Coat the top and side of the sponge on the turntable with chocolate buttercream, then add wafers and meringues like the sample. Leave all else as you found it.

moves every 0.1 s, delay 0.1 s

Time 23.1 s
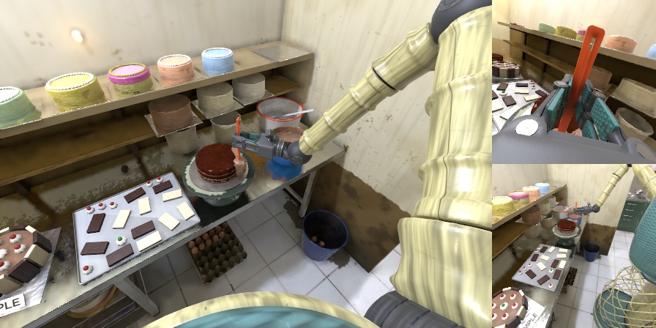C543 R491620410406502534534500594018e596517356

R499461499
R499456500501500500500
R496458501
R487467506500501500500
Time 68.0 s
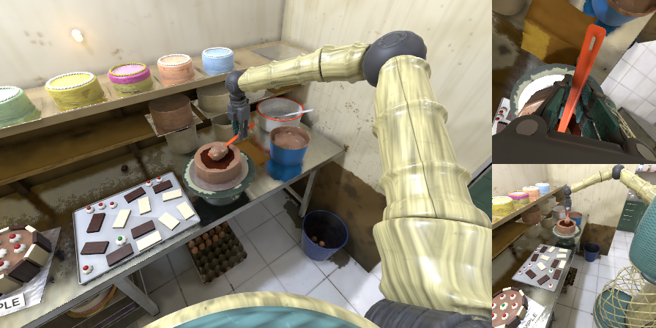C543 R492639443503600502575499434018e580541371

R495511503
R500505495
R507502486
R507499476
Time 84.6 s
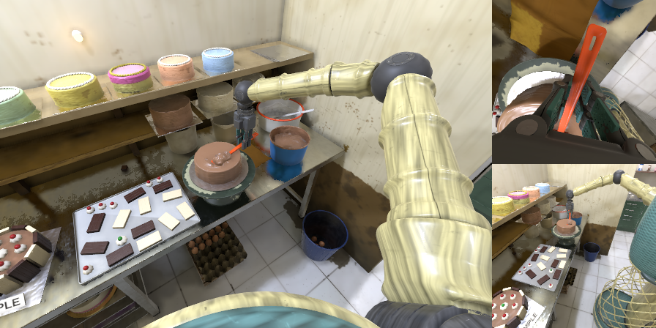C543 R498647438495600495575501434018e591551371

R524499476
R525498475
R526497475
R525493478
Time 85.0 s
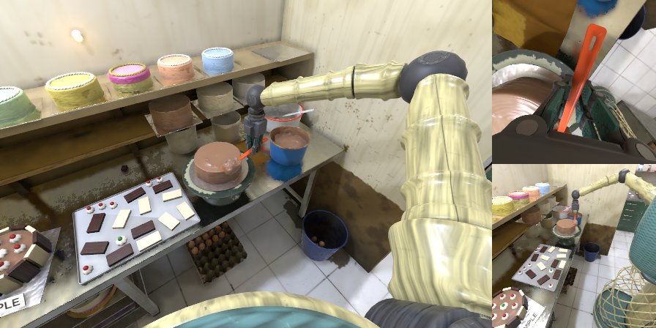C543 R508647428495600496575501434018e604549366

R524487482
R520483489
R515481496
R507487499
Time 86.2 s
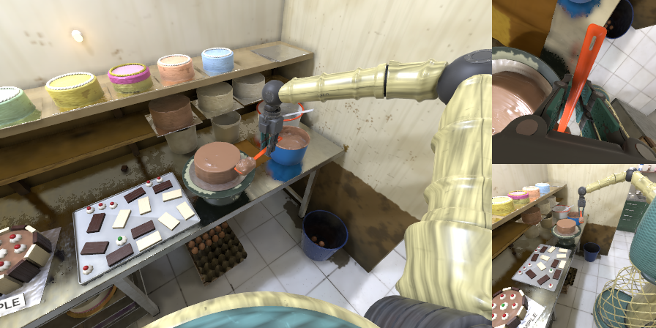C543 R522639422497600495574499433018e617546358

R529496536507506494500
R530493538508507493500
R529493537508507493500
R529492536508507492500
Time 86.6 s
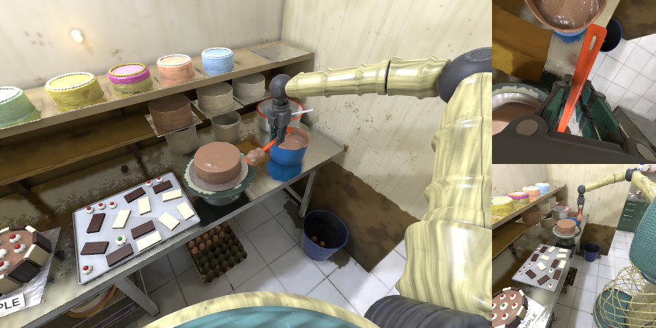C543 R536638439505600506567501426018e616544358

R530491536508507491500
R529491535508507490500
R527490534508507490500
R526490533508507489500
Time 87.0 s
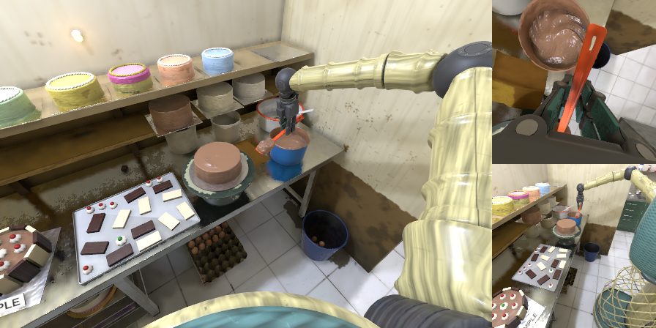C543 R547635453517597514560501420018e613542359

R525489532508507488500
R524490532507507488500
R522489532507506487500
R522489531508506486500
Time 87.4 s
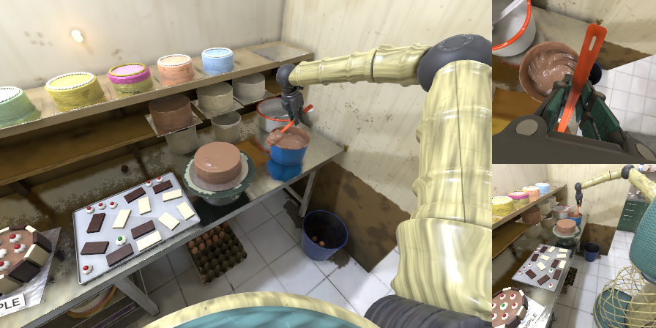C543 R559631468535591521551501414018e605540363

R520489530508506485500
R518489529507506485500
R516491530507506485500
R513497527506506486500
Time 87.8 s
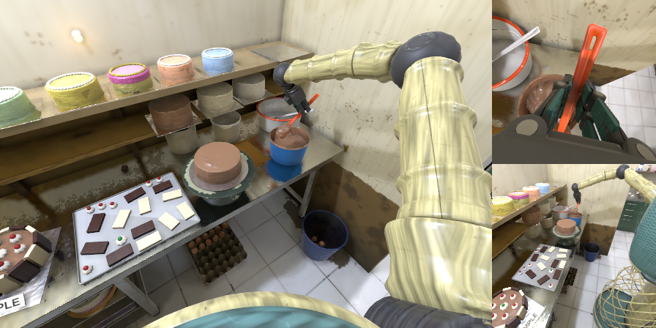C543 R568627481555579526542500409018e592541368

R509506522504505489500
R504524513
R501540506500501501500
R499550501499500505500
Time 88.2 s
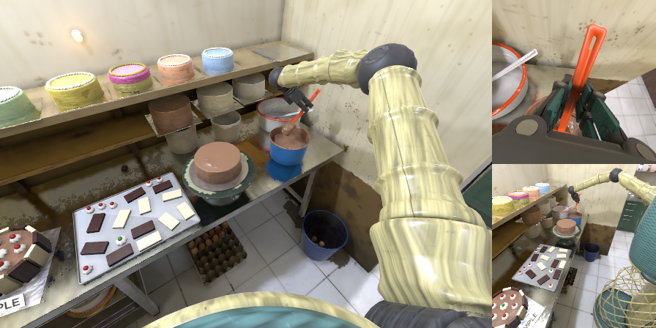C543 R573631491568569525535499406018e579548374

R497554499498500507500
R496556498497500508500
R496553498497499508500
R497546498498499508500
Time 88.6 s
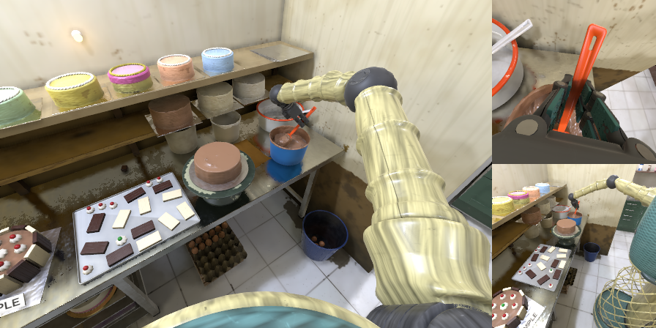C543 R572655492562575522534499406018e577562377

R499538498498500507500
R501530499497500508500
R501524499497500510500
R502515500498500508500
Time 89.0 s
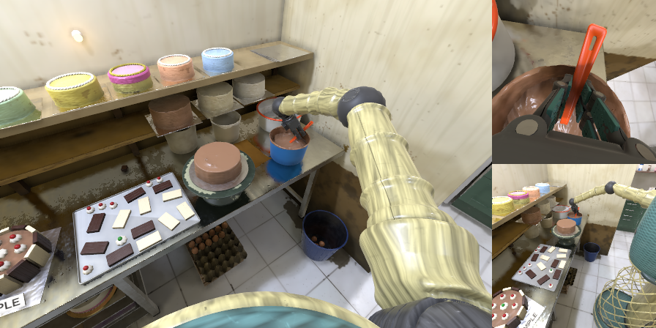C543 R572673491553583519535499406018e577574378

R502508500499499505500
R499504499499499503500
R499501499500500500515
hold
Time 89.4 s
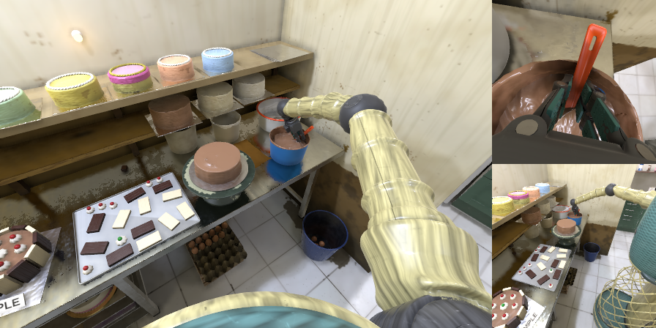C543 R573678492545588517535500406018e579578377

hold
R500499500500500500500
hold
hold
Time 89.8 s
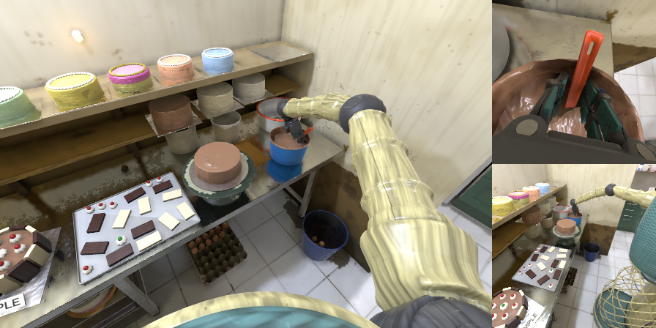C543 R573678492545588517535500406033e579578377

hold
R493487497
R486474494
R483460492
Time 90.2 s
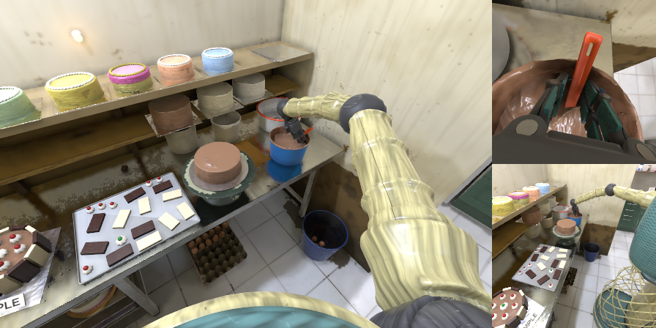C543 R572676491545588517535500406033e579576377

R483452490
R484448488
R483451484499500500503
R477461476499499500500
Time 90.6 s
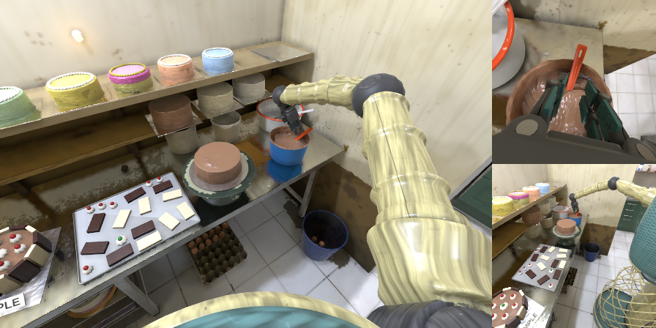C543 R565657487545587518535500407033e584562375

R470473468500498499500
R465483463500497499500
R463489460500497499504
R463492460500497499500
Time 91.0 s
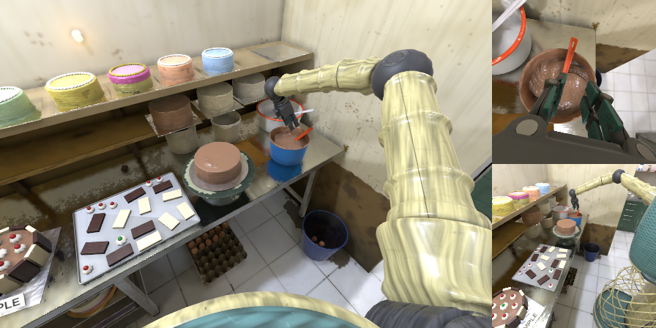C543 R553644475545587520539501408036e589548371

R462493460499497499500
R462493459499497499500e497487497
R461492459500497499504e496488498
R462493460500497499500
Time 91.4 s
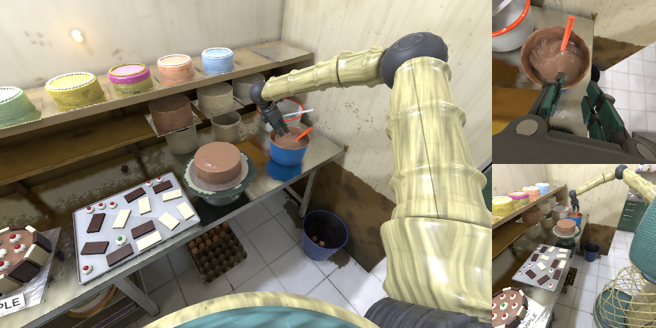C543 R537641457546586523544501410040e589540369

R462493460500497499500
R462494460500497499500
R462492460500497499505
R462492460500497499500
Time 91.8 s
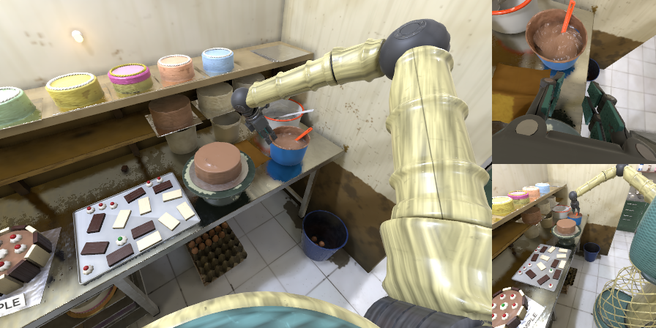C543 R521638440546585527548501412044e585534368

R462493459499497499500
R462493460499497499500
R462493460500497499504e478491501
R462493460500497499500e476492501
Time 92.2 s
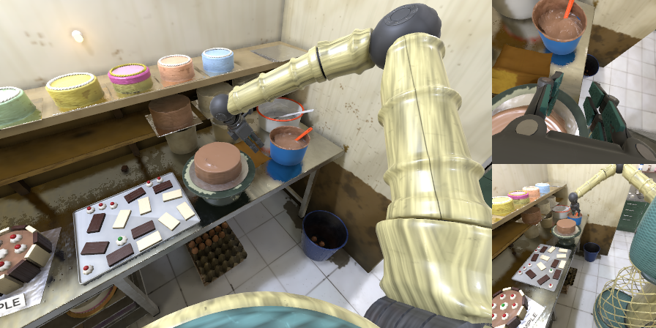C543 R505635422546584529553501415049e576529368

R462493460500497499500e473491500
R463493461500497499500e471491500
R464493462500497499503e471491500
R471494469500497499500e475493499
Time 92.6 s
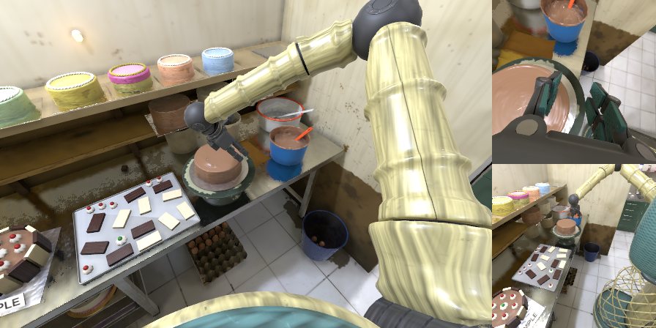C543 R488631404545583533557501418053e565524368

R480496478
R491498490500499500500
hold
hold
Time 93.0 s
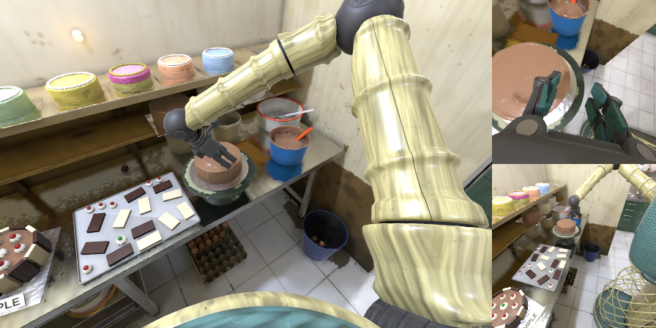C543 R479629394545582535560501420056e557522368

R500500500
hold
hold
B499500505
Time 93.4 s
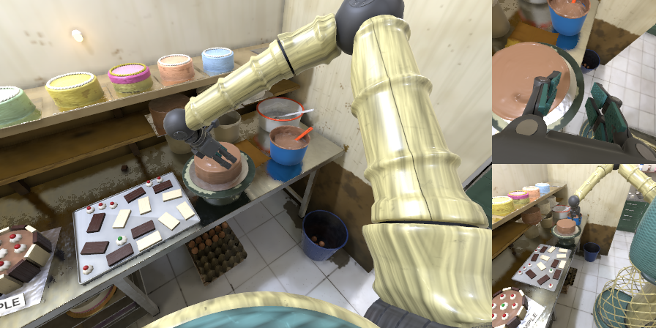C543 R479630394545582534560501420056e557522368

B498500519
R498500499 B496500536
R496500499 B495500549
B495500554
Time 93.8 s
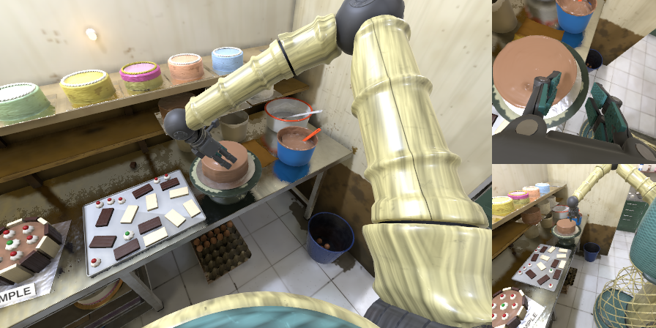C543 R479630394545583534560501420056e556522367

R498499499 B495500550
B496500537
R502500500 B498500519
B506500511
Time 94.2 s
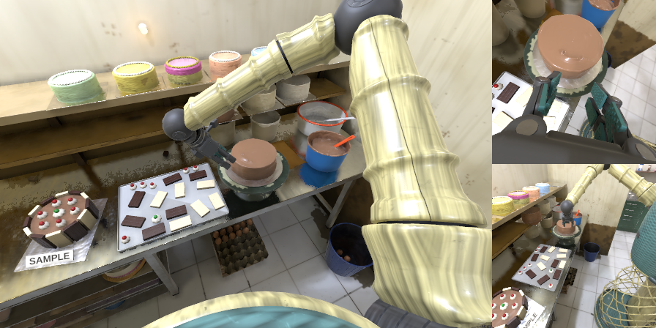C543 R479630394545582534560501420056e556522368

R503500501 B520500518
R499501503 B532501530
B536501535
R496502501 B534501531
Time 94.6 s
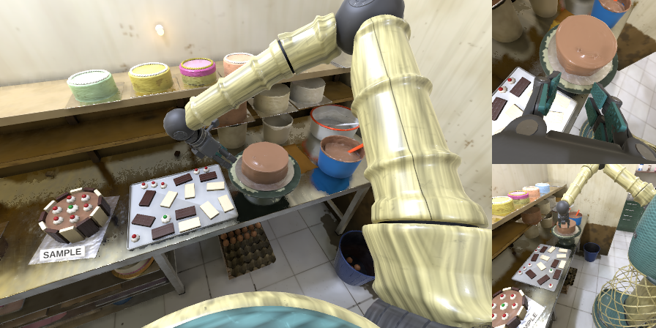C543 R479629395545582535560501420056e556522368

B524501522
hold
hold
hold
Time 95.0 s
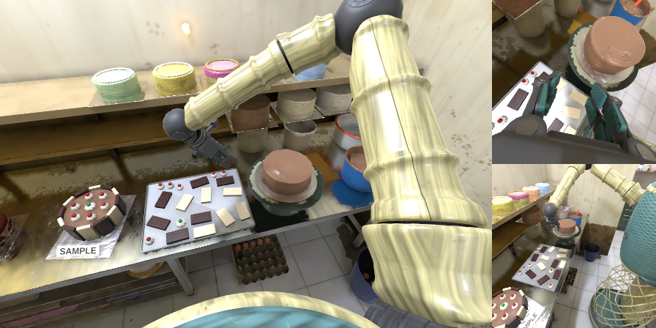C544 R479630394545582534560500420056e557522366

R500500500
hold
hold
hold
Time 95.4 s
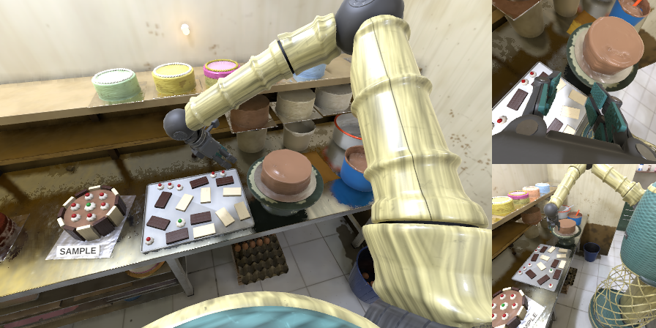C543 R480630394545582534560501420056e557522367

hold
hold
hold
R497501499498504501500
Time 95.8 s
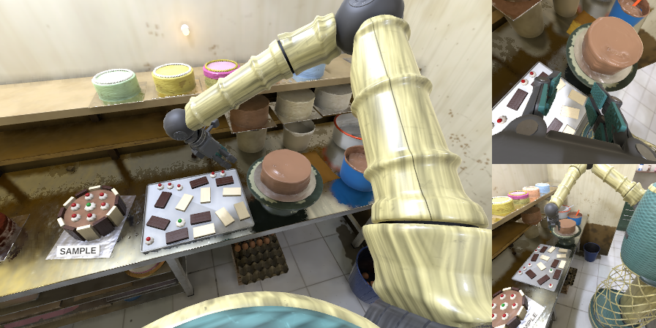C543 R479630394545582534560501420056e557522367

R495502497495508501500
R493505496493512502500
R491508496492515503500
R492509496492517504500
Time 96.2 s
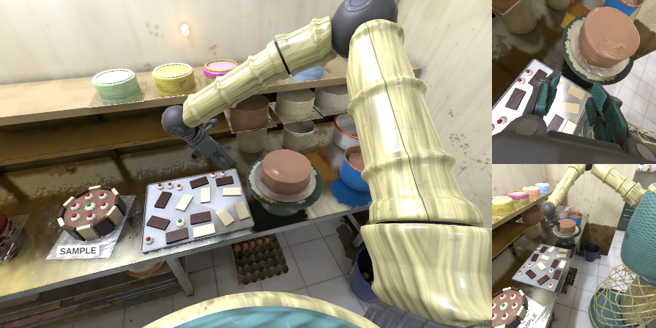C543 R478631393547585524551497414056e555524369

R493509496493517504500
R494509496494517505500
R494510496494517506500
R496512496495517506500
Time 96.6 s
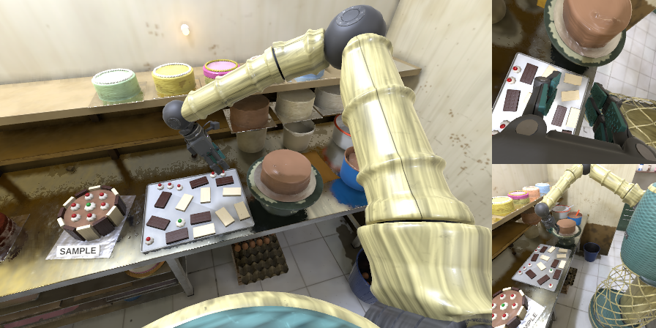C543 R474635392544590503528489405056e555531372

R497512497497517506500
R497513497497517506500
R498514497498518506500
R500515497499518507500
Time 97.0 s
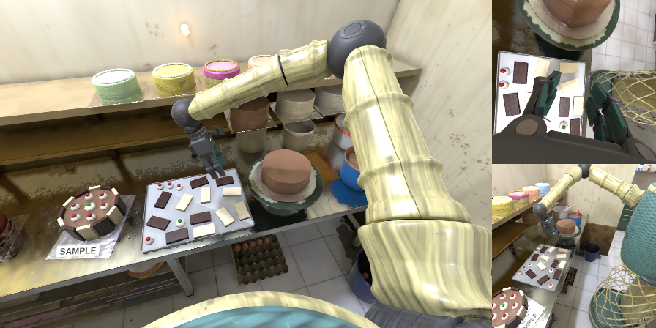C543 R473640390535593486503484401056e559537374

R501516497500517507500
R502517497501518506500
R503518498502518505500
R504519498503518505500
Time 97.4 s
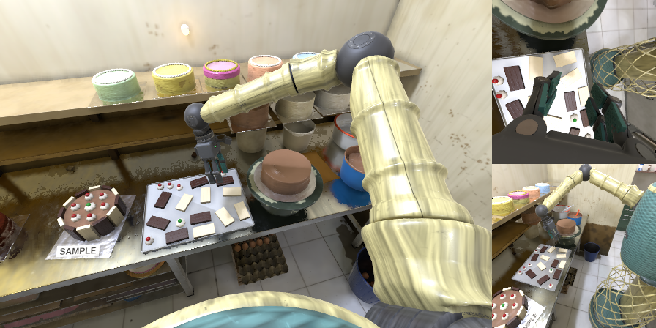C543 R473647389521595478478483404056e566542375

R506519498503517505500
R508520498504517504500
R508522499505518504500
R508523499506518503500e517506498
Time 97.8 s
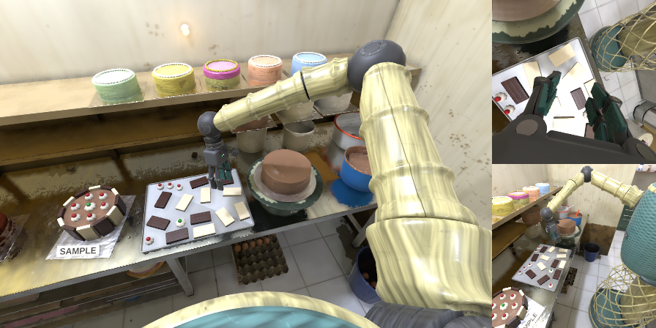C543 R475656389508597479454485412056e574546374

R510523499506517502500e515505498
R512524499507517501500e512503498
R513525499507517500500
R514526499507517499500
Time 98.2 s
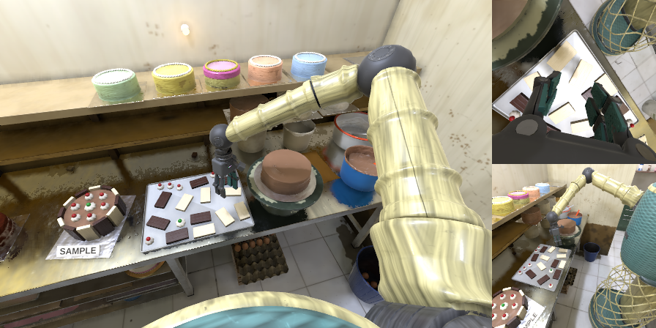C543 R480667389500599487433490427056e580548374

R515527499508517498500
R516527500508517497500
R516527499507516496500
R515525500506514496500
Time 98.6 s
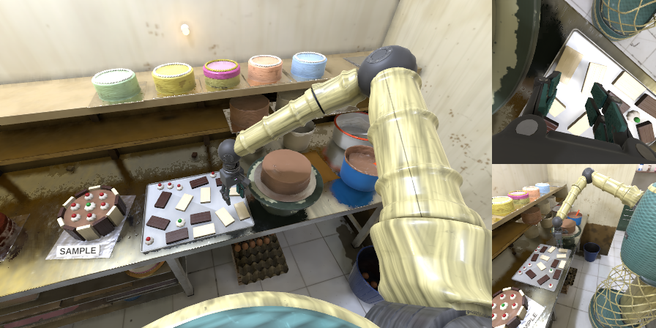C543 R487679389500600497416499446056e580548374

R513520500505511496500
R509513500503507497500
R505506499502503498500
R501502499501501499500
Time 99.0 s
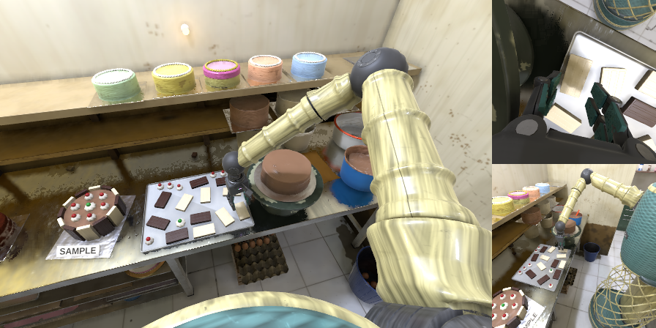C543 R492688389506600504408507462056e577550375

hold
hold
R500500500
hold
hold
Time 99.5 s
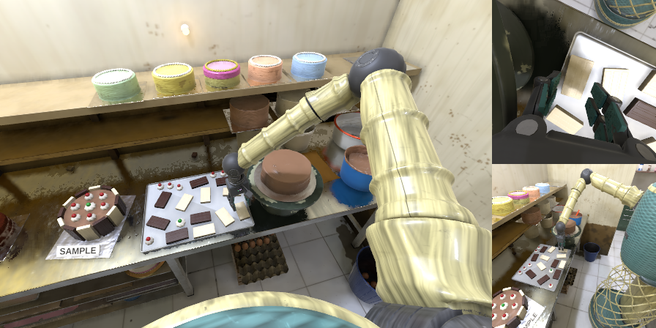C543 R492689389506600504408508463056e576550375

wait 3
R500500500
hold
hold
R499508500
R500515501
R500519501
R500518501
